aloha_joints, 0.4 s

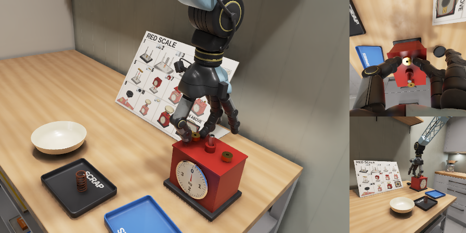R joints 37 39 1 92 -1 50 0, 642 -429 155, -1 0 -100, 81 -58 -1, 26, tips 0 -27 175, 30 100 174, 0 23 178, -30 104 172. Torso joints 517. Camera 72 -541 514, 84 25 -49, 34 -94 9
[0.649, 0.677, 0.021, 1.601, -0.018, 0.870, 0.000, 0.17, 0.000, -0.027, 0.175, 0.030, 0.100, 0.174, 0.000, 0.023, 0.178, -0.030, 0.104, 0.172, 0.517]

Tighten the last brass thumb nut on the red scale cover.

[0.778, 0.688, 0.208, 1.599, -0.172, 0.884, -0.669, 0.14, 0.000, -0.024, 0.175, 0.030, 0.125, 0.157, 0.000, 0.019, 0.178, -0.030, 0.125, 0.157, 0.517]
